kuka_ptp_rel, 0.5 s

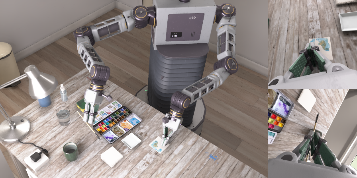R joints 58 73 -50 95 -124 75 -37, 667 -559 166, 52 -28 -81, 67 -46 59, 4. L joints 63 -5 -65 57 -139 61 21, 728 -191 28, 48 -35 -81, -58 -81 1, 0. Torso joints 223. Camera 1625 -439 1290, -71 7 -70, 8 100 1

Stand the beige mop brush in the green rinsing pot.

R: PTP_REL {A1 8.28, A2 -7.49, A3 -3.31, A4 -15.09, A5 -8.52, A6 5.25, A7 -24.23}
R: GRIP(0.4)
L: PTP_REL {A1 -0.01, A2 0.05, A3 0.00, A4 0.09, A5 -0.01, A6 0.02, A7 0.03}
